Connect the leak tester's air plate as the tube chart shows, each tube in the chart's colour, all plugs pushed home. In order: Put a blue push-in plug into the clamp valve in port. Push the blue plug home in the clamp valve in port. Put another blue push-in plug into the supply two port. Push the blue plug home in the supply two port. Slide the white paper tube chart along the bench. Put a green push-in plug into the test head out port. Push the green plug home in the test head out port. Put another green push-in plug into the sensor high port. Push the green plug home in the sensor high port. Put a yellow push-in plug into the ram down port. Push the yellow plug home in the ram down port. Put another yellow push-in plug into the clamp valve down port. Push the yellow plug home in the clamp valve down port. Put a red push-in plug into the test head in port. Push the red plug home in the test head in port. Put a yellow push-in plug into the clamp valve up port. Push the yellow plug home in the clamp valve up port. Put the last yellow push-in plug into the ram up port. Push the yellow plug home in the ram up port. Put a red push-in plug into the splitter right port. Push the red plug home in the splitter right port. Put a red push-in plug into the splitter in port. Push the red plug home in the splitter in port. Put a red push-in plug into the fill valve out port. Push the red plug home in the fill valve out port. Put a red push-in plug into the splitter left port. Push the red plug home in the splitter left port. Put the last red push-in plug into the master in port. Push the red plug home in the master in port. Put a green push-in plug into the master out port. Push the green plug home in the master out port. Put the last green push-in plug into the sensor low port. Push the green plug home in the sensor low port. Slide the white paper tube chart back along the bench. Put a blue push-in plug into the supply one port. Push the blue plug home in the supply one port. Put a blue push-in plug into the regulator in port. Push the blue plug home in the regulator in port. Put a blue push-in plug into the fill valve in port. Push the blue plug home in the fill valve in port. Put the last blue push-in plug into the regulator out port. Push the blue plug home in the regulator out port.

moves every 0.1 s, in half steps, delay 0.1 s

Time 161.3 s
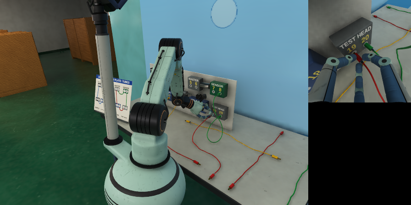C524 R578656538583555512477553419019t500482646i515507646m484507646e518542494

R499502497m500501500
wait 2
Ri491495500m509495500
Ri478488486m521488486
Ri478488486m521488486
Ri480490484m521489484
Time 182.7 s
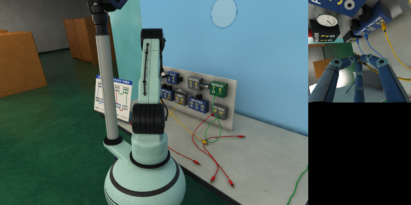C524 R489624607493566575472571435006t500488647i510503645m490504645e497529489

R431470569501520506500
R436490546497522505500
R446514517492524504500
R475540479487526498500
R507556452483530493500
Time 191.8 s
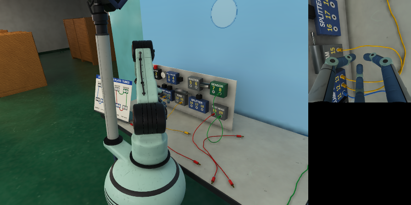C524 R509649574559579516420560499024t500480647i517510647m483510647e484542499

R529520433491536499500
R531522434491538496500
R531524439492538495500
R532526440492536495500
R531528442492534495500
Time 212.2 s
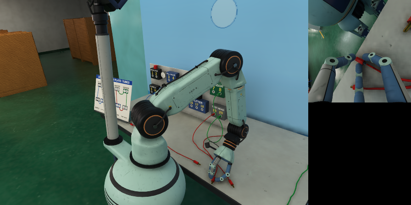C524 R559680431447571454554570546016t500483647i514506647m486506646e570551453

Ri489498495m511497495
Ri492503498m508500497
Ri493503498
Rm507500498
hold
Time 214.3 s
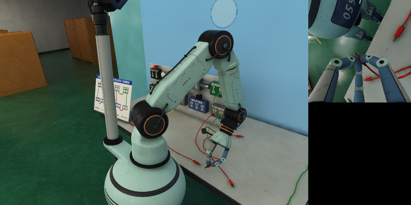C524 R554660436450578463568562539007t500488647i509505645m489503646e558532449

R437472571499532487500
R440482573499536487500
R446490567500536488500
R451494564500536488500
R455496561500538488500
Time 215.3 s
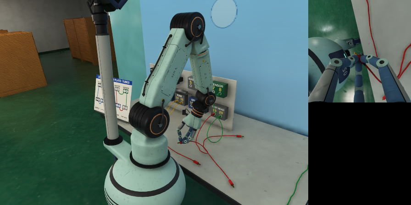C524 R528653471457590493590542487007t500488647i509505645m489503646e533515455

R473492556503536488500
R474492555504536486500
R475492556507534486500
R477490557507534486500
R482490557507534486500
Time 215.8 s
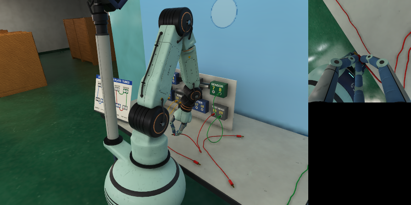C524 R521651485468594507586532461007t500488647i509505645m489503646e522510455

R486490558509534487500
R489490557509534487500
R493490555509534487500
R498490554509534487500
R503488554509536487500
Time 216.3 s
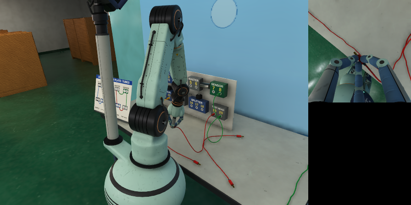C524 R518648502487597522572525435007t500488647i509505645m489503646e513508455

R508488550509536489500
R511490548511534490500
R515490546511534490500
R517490543510534492500
R519492536510534492500
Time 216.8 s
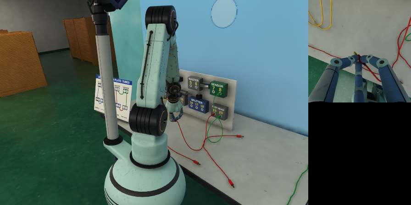C524 R521646515505595532550525417007t500488647i509505645m489503646e509508458

R522494536512534493500
R525494535514534493500
R525494535516534494500
R526496534516534494500
R530498534514534493500
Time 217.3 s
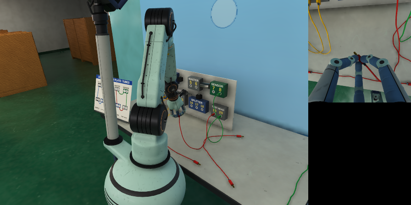C524 R527644524520590538526533409007t500488647i509505645m489503646e507509462

R530500534514534493500
R533502534514534493500
R536504533514534493500
R536506533514532493500
R537508534513534492500
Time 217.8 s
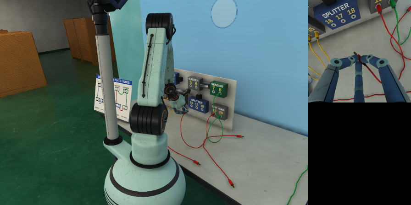C524 R537645534540582540496545411007t500488647i509505645m489503646e507514470

R539510535513534492500
R541514536514534490500
R542518537514534490500
R544524539513532492500
R546530540513530492500
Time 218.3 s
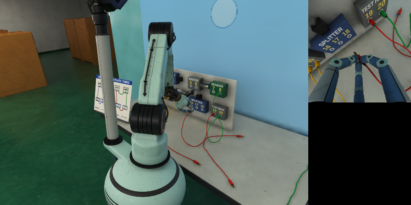C524 R549648543558574534473557422007t500488647i509505645m489503646e508523481

R542532535512526493500
R533528529509520494500
R521520519505512496500
R512512510504506498500
R505504503
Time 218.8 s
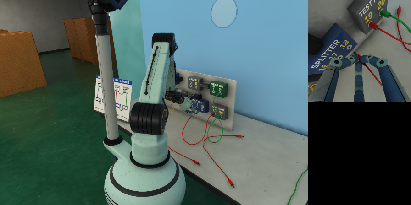C524 R558655551567569527462564433007t500488647i509505645m489503646e510535492

R502502501
R500502500500500500500
hold
hold
R512494510497496505500
R523490520492494509500
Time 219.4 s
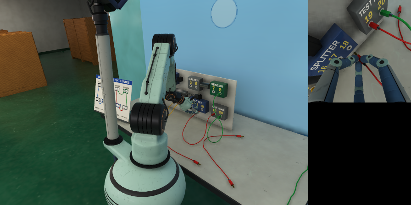C524 R559656551568568528462565434007t500488647i509505645m489503646e511536493

R523492520493496507500
R518496517
R513498513
R511500512
R511498512
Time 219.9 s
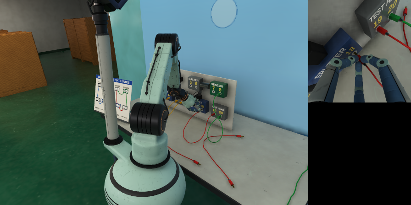C524 R563654555563573526461560430007t500488647i509506645m489503646e514536492

R510500511
R507500507
hold
hold
hold
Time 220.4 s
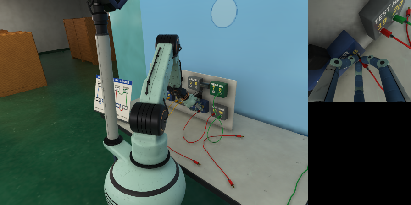C524 R565654558563573526461560430007t500488647i508508645m489504646e515537492

hold
hold
R492500495
R484500487
R480500482
R479500481
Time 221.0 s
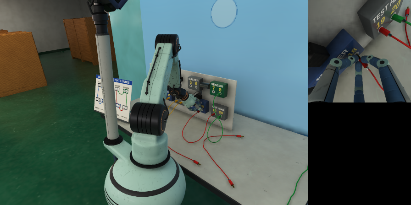C524 R564654557564572527461560430007t500488647i509507645m489503646e514536492

R484500485
R489500488
hold
hold
hold
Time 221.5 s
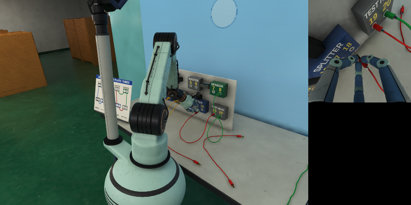C524 R560654553564572527461560430007t500488647i509507645m489503646e512534491

R493494496497496505500
R488486492493492510500
R483484489490486515500
R481490490491482518500
R478496490491478521500
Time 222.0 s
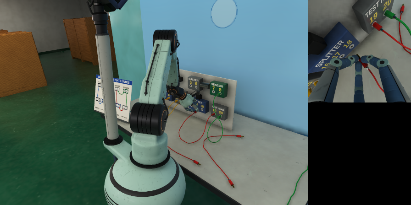C524 R558653552559576527461556426007t500488647i509507645m489503646e512530488

R476500489492474523500
R476504489494472524500
R476508489496470524500
R475512491501468520500
R474514492504466519500
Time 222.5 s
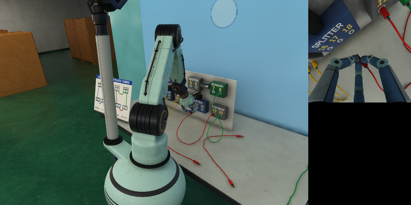C524 R551653549536588532470543415007t500488647i509507645m489503646e516525481

R475518491506468520500
R475522491508468520500
R473526490510468518500
R474526492513468516500
R474528492517470514500
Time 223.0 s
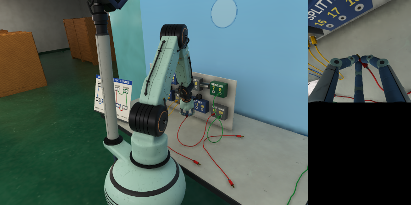C524 R543658547506590544491544411007t500488647i509507645m489503646e522526479

R472532491520470513500
R474536492525472509500
R474540492528476504500
R476550494528480497500
R479556496527484491500
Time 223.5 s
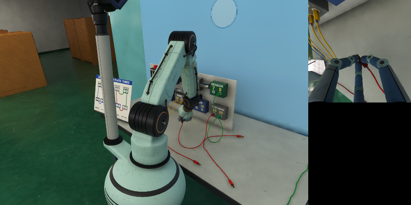C524 R535667546484579560509561421007t500488647i509507645m489503646e532535483

R488550497519490493500
R497540498
R500528500
R500518500501500498500
hold
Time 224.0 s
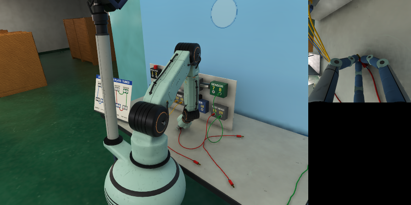C524 R532678545482571568517571431007t500488647i509507645m489503646e537548489

hold
hold
hold
Rm507500497
R499498497i497499499m503500499
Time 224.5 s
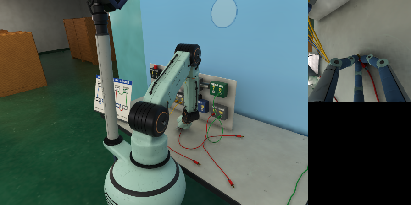C524 R532679545483571569518571432007t500488647i509506645m489502646e537549490

R502494494i501500500m499500500
R503488488t500497500i502501500m498501500
R506480480t500495500i504503500m496503500
R507470471500502500500t500493500i507504500m494505500
R508464467i505503501m496506501
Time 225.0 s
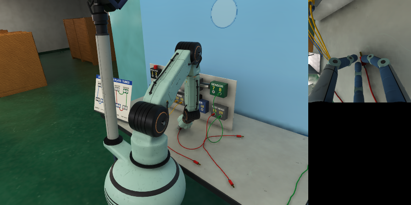C524 R533676542483571569517571432013t500484647i512507645m486504646e538546488

R508458462500502500500t500497500i504502501
R508460462m499503501
R506478476i502500501
R504496491499496502500
Rm500501500
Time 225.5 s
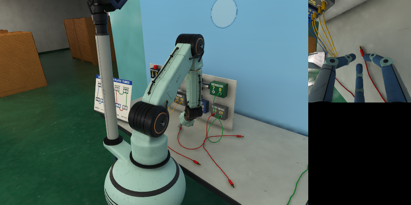C524 R535667533484570569517571431023t500480647i517510646m483509647e539537480

hold
hold
R497496498501506498500t500499500m499501500
R493494493501514498500
R486496488500522500500
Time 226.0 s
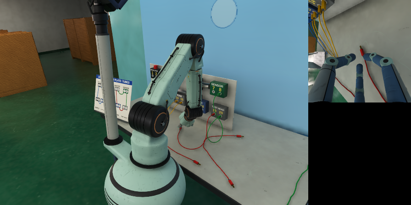C524 R534667533485571569515571431024t500480647i517510647m483510647e539537480

R482498488499528502500
R482500488500530500500i500501500
R484500487500526500500
R488504492500520500500
R492506497500514500500
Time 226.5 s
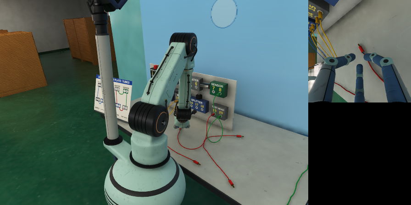C524 R531667530500571571500571429025t500480647i517510647m482510647e532535483

hold
R500502500500502500500
hold
hold
R500500500498500506500i500499500
R500498500497500512500
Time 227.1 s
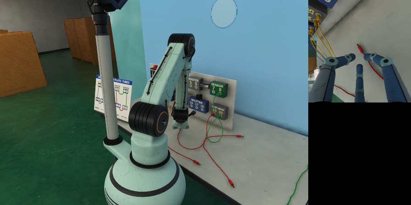C524 R530668529505571571495571430025t500480647i517511647m482510647e530536485

R500496500494500520500
R499494502491498525500
R499494502484496528500
R497496501478496526500
R497496501474496518500
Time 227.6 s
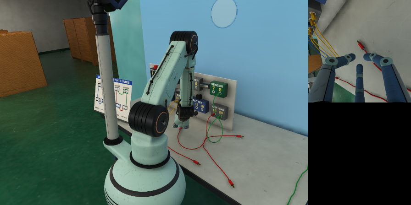C524 R529667530492574566484565426025t500480647i517510647m482510647e532533480

R497496501469494511500
R496496502468496501500
R494498501469498492500
R493496503472498481500
R492498502474498474500
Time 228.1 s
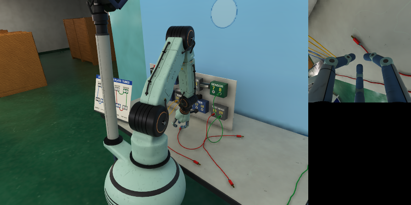C524 R528666529484589542482540410025t500480647i517510647m482510647e527527478

R491498503479500470500
R492498502481500466500
R490500501484500466500
R490502501487500465500
R490502501493500464500
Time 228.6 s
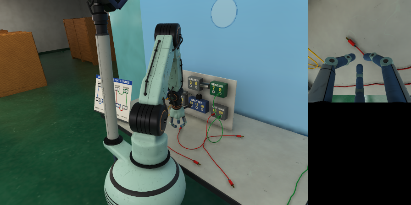C524 R527666529507596526491527404025t500480647i517510647m482510647e514525481

R493502500498500463500
R493504500506500466500
R493504500513500470500
R494504498521498475500
R495504497526496482500
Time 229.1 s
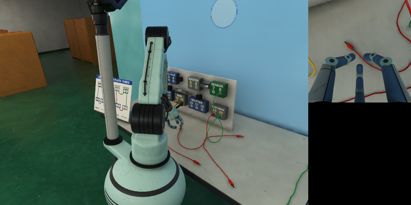C524 R526666529540588526500528404025t500480647i517510647m482510647e502528487

R496504499532496492500
R497504501533498500500
R498506499534498510500
R498506499532500516500
R498506499528500519500
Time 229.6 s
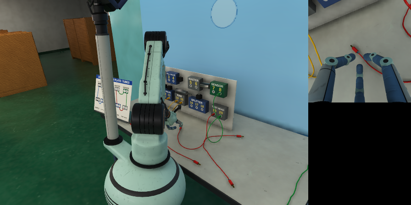C524 R525667530543575550504554416025t500479647i517510647m482510647e502533492

R499508502522500517500
R502506501516502513500
R502504501511502509500
R500502500506500506500
hold
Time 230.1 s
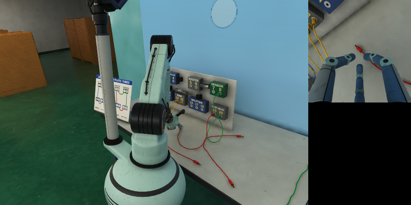C524 R525668531534569563495569427025t500479647i517510647m482510647e508538495

hold
hold
R508518517
R516536534
R520544542500498500500
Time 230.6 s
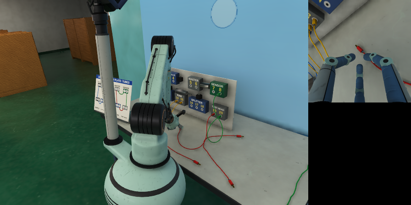C524 R525670532533569564495569428025t500479647i517510647m482510647e509539495

R520542542
R516534534
R511524524
R507514512m499502501
hold
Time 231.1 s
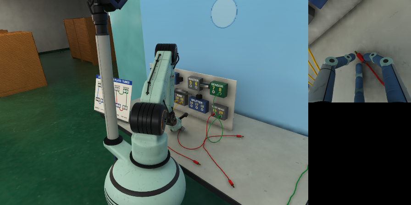C524 R530679542533569565495569428022t500479647i517510647m485506645e513549500

Rm496507503
Rm495508504
Rt500509500i491495500m503503503
Ri478488487
Ri478488486m518494491
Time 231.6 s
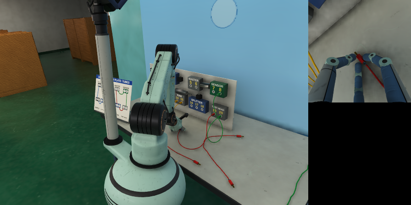C524 R530680542532569564495569428018t500481647i516509647m486504645e514549500

Ri479489485m522493485
R499502502i478493484
Rt500502500i477494484
Rt500503499i477495484
Rt500505498m521497487
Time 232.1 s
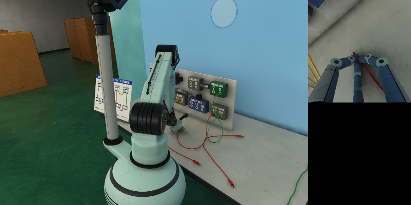C524 R530680542533569564495569428006t500487647i509501643m488499644e513550501

hold
Rt500506497i478494484
hold
hold
R500490500
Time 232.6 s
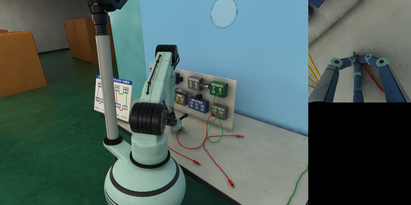C524 R530680542533569564495569428005t500489646i508502643m488500644e513550501

R500480500
R500468500
R500462500
R500472500
hold
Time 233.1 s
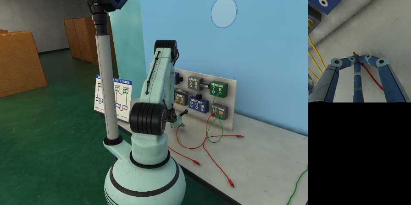C524 R530673542533569565495569428005t500489646i508502643m488500644e512543497

hold
hold
R504482501501504498500
R510462499503508499500
R523446501502516501500
R538440504502526504500
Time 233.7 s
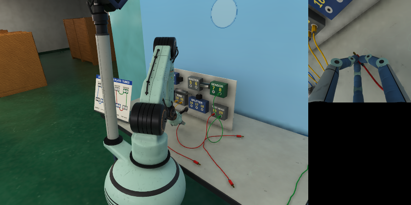C524 R531669542535568564493570429005t500489646i508502643m488500644e512539495

R548442507503532507500
R551452510503532509500
R554460512504532512500
R559468515506534513500
R558482517506532513500
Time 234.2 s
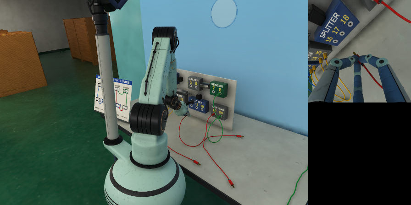C524 R544655544546570555469570436005t500489646i508502643m488500644e512527485

R558492521507530512500
R550506523505524511500
R541514522504518508500
R527514518502510504500
R512508510
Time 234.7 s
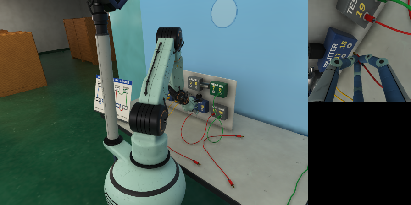C524 R557653549550573547448569449005t500489646i508502643m488500644e517529485

R505504503500502500500
hold
hold
R510502507501494498500
R518502512504488498500
